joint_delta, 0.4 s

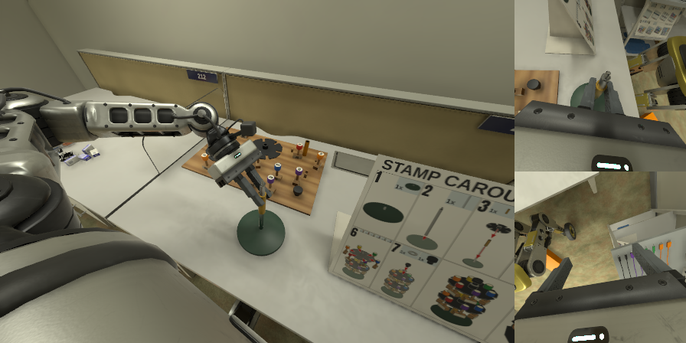R joints 105 33 64 108 72 102 34, 57 -572 282, 0 0 -100, 0 -100 0, 110. L joints 73 78 -83 125 -53 56 -67, 315 156 164, -10 -76 -64, -99 13 0, 17. Torso joints 351. Base. Head 31 45. Camera 109 43 477, 61 37 -70, 52 -85 0

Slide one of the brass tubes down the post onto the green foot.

L418470461460461433426483 E499500
